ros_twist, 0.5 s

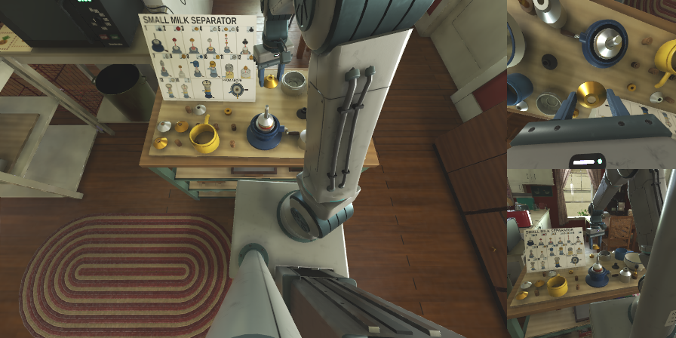R 497 122 205, 0 0 -100, -41 91 -1, 57. Base. Head 3 69. Camera -21 153 678, 36 2 -93, 5 -100 0

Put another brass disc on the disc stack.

twist: {linear: {x: -0.183, y: 0.014, z: 0.015}, angular: {x: 0.00, y: 0.00, z: -0.38}}
gripper: {position: 0.051}
cmd_vel: {linear: {x: 0.000, y: 0.000}, angular: {z: 0.000}}
head: {pan: 0.00, tilt: 0.00}
